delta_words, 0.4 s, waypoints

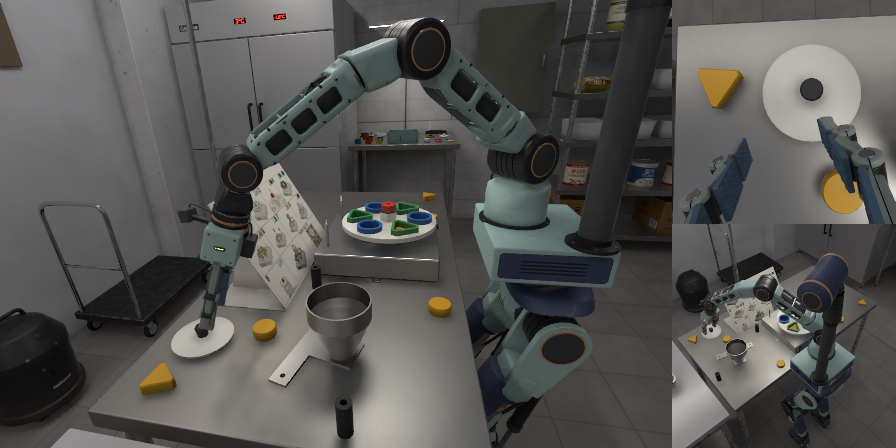R -256 390 564, -33 94 -1, -3 0 100, 66. Base. Camera 502, -2 38 92, 100 6 0

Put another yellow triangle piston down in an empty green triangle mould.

R left 92 down 38 near 66 tipnear 1 ccw 10 tipleft 5 open 3 B500500500
